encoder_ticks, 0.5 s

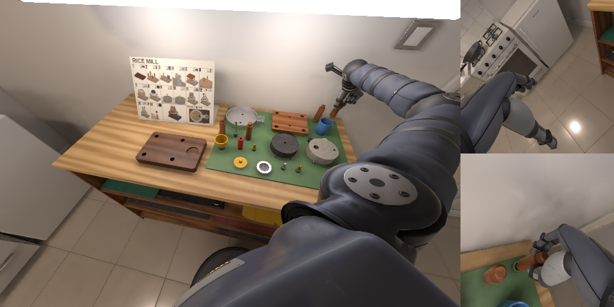R joints 69 91 -78 60 60 -66 70, 356 -834 114, 1 0 -100, -1 -100 0, 19, tips 15 29 124, 24 63 126, 6 64 126, -10 41 57, -21 41 52. L joints 63 130 -66 136 76 -52 49, 300 499 201, 0 0 -100, -88 -48 0, 96, tips 15 12 123, 21 -106 124, 4 -106 125, -13 -107 122, -28 -104 102. Torso joints 710. Base. Head -34 52. Camera 113 -43 555, 52 -35 -78, -56 -83 0
2831,3080,1164,2736,2729,1298,2845,19,15,29,124,24,63,126,6,64,126,-10,41,57,-21,41,52,2764,3530,1295,3600,2916,1457,2607,96,15,12,123,21,-106,124,4,-106,125,-13,-107,122,-28,-104,102,710,0,0,2048,1664,2635

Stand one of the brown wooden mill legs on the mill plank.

2891,3141,1274,2955,2691,1121,2817,4,18,56,113,22,49,121,5,49,119,-10,43,55,-21,41,52,2764,3530,1295,3600,2916,1457,2608,96,15,12,123,21,-106,124,4,-106,125,-13,-107,122,-28,-104,102,710,0,0,2048,1664,2634
